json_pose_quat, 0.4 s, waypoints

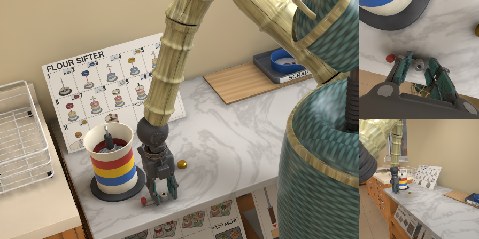R 613 -37 24, 0 0 -100, -55 -83 0, 42. Camera -258 927 1208, 51 -63 -58, -82 -56 -11
{"arm": {"position": [0.613, -0.037, 0.024], "rotation": [0.002, 0.958, -0.288, 0.002], "gripper": 0.042}}

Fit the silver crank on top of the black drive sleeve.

{"arm": {"position": [0.612, -0.037, 0.025], "rotation": [0.002, 0.958, -0.288, 0.003], "gripper": 0.015}}
